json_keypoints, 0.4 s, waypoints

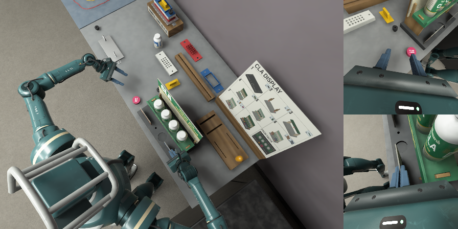R 337 -143 921, 20 61 -76, 95 -31 0, 2. L 507 326 959, 26 -71 -65, -94 -34 0, 52. Base. Camera 259 -211 2005, 22 17 -96, 59 -81 -1
{"right": {"points": [313.1, -216.6, 1012.8, 326.6, -139.6, 921.1, 347.6, -146.6, 921.0]}, "left": {"points": [475.7, 411.4, 1037.4, 473.1, 313.9, 958.8, 541.0, 338.6, 959.1]}, "base": [0.0, 0.0, 0.000]}

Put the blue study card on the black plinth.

{"right": {"points": [312.1, -216.0, 995.1, 327.6, -139.8, 903.1, 346.7, -146.4, 903.0]}, "left": {"points": [476.9, 412.1, 1036.5, 473.2, 314.6, 957.9, 541.4, 338.4, 958.3]}, "base": [0.1, 0.0, 0.000]}
